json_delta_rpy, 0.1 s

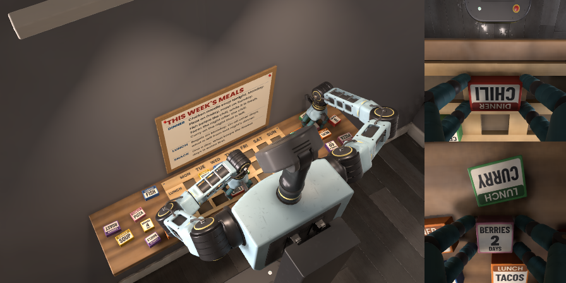R 442 -488 21, 0 0 -100, -3 -100 0, 44, tips 19 -30 131, 19 30 131, -19 30 131, -19 -30 131. L 338 -18 29, 4 0 -100, 1 100 0, 54, tips 19 35 131, 19 -36 131, -19 -35 131, -19 35 131. Base. Camera -306 412 1461, 51 -27 -82, -49 -87 -3

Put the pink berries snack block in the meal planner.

{"right": {"grip": 0.31, "thumb": {"thumb_x": 0.0, "thumb_y": 2.2, "thumb_z": 0.0}, "index": {"index_x": 0.0, "index_y": -1.7, "index_z": 0.0}, "middle": {"middle_x": 0.0, "middle_y": -1.7, "middle_z": 0.0}, "ring": {"ring_x": 0.0, "ring_y": 1.7, "ring_z": 0.0}}, "left": {"grip": 0.50, "thumb": {"thumb_x": 0.0, "thumb_y": 3.8, "thumb_z": 0.5}, "index": {"index_x": 0.0, "index_y": -5.1, "index_z": 0.5}, "middle": {"middle_x": 0.0, "middle_y": -5.2, "middle_z": 0.5}, "ring": {"ring_x": 0.0, "ring_y": 5.2, "ring_z": 0.5}}}
